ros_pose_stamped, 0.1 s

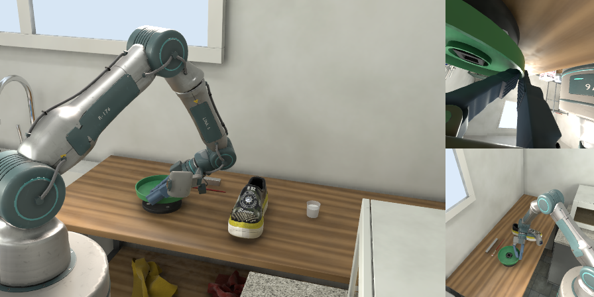R 488 19 63, -34 72 -61, -90 -43 0, 3. Base. Camera -512 -687 692, 84 41 -36, 44 -90 3
pose: {position: {x: 0.4880, y: 0.0189, z: 0.0631}, orientation: {x: -0.759, y: 0.476, z: 0.376, w: 0.237}}
gripper: {position: 0.0030}
base: {forward: 0.0000, left: 0.0000, turn_left: 0.000}

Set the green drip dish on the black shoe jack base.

pose: {position: {x: 0.4882, y: 0.0187, z: 0.0579}, orientation: {x: -0.760, y: 0.475, z: 0.374, w: 0.239}}
gripper: {position: 0.0000}
